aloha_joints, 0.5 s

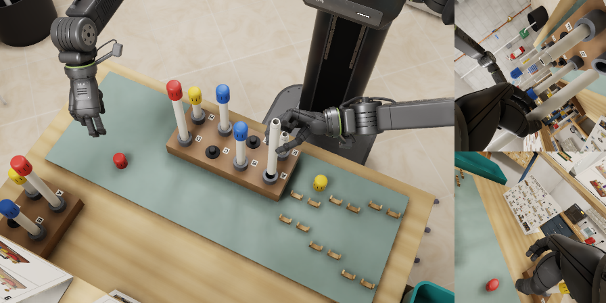R joints 88 55 -78 65 98 -65 -22, 639 -370 235, -1 1 -100, 87 49 -1, 42, tips 13 12 104, 20 67 105, 5 67 106, -8 34 55, -18 34 49. L joints 103 42 -127 121 -56 -27 60, 520 1 230, 91 -38 -14, 39 92 1, 16, tips 13 -24 105, 21 -52 106, 5 -53 105, -8 -36 47, -18 -35 43. Torso joints 734. Base. Camera 996 155 1155, -40 -23 -89, -45 89 -3
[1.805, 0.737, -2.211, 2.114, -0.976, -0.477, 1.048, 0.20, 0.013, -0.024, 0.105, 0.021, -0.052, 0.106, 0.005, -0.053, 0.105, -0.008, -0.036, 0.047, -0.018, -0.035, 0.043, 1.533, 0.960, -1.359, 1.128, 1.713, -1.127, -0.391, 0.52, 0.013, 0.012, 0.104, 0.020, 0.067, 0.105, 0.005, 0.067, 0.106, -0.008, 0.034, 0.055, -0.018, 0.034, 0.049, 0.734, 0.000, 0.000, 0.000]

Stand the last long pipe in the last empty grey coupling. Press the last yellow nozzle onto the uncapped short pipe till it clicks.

[1.749, 0.737, -2.192, 2.098, -1.014, -0.486, 1.039, 0.02, 0.015, -0.039, 0.101, 0.019, -0.044, 0.104, 0.004, -0.048, 0.103, -0.009, -0.035, 0.047, -0.018, -0.035, 0.043, 1.305, 0.943, -1.368, 1.089, 1.723, -0.893, -0.481, 0.52, 0.013, 0.012, 0.104, 0.020, 0.067, 0.105, 0.005, 0.067, 0.106, -0.008, 0.034, 0.055, -0.019, 0.034, 0.049, 0.737, 0.000, 0.000, 0.000]
